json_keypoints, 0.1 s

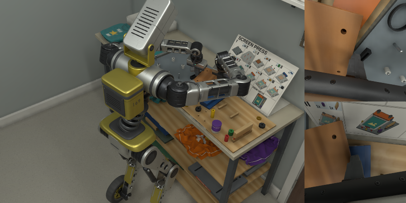R 552 -152 879, 24 2 -97, 14 -99 2, 0. L 529 14 876, 24 5 -97, -15 99 1, 0. Base. Camera -793 -874 2051, 54 52 -66, 69 -73 -1
{"right": {"points": [522.7, -154.0, 995.8, 550.2, -142.1, 879.2, 552.9, -161.9, 879.5]}, "left": {"points": [500.2, 7.9, 991.9, 527.4, 23.6, 875.6, 530.4, 3.8, 875.4]}, "base": [0.0, 0.0, 0.000]}

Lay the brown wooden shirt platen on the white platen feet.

{"right": {"points": [521.3, -150.4, 997.0, 548.6, -136.1, 880.6, 551.5, -155.9, 880.6]}, "left": {"points": [498.9, 4.0, 994.1, 526.6, 17.7, 877.7, 529.5, -2.2, 877.8]}, "base": [0.0, 0.0, 0.076]}
